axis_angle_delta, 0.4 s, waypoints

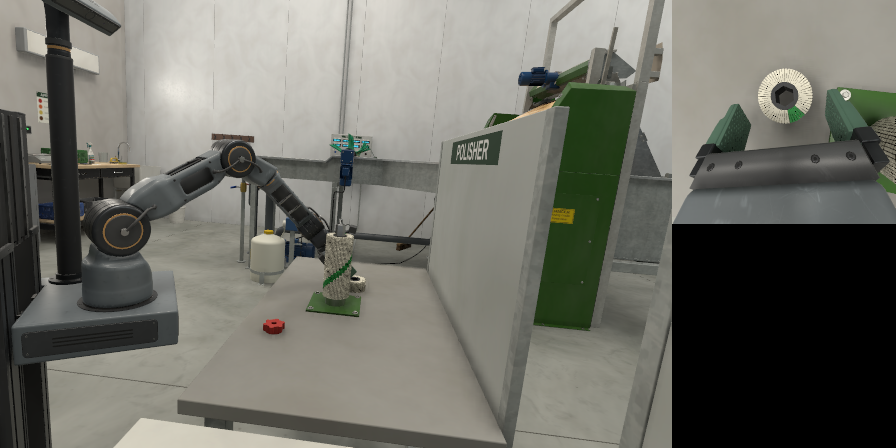R 705 126 832, 67 -18 -72, -26 -97 0, 94. Base. Camera 142 -941 1184, 43 89 -17, 90 -42 7

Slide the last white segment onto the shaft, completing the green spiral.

position: 2.6 -0.7 -4.6; rotation: -0.55 0.25 -0.80 0.2
